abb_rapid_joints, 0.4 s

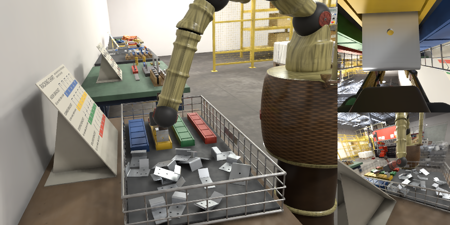R joints -35 54 32 73 -71 73 -22, 626 112 89, 37 -85 -38, 91 41 -1, 47. Torso joints 291. Base. Camera 264 1210 500, 26 -91 -31, -97 -25 -6
MoveAbsJ [-35.2,54.2,31.6,72.9,-71.4,73.4,-21.8], vmax, fine, tool0;
g_MoveTo 47.2;
Set_torso [291.2];
Set_base [0.0,0.0,0.0];

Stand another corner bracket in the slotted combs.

MoveAbsJ [-35.2,54.5,31.6,72.7,-71.5,73.3,-21.7], vmax, fine, tool0;
g_MoveTo 58.3;
Set_base [0.1,-0.1,0.0];
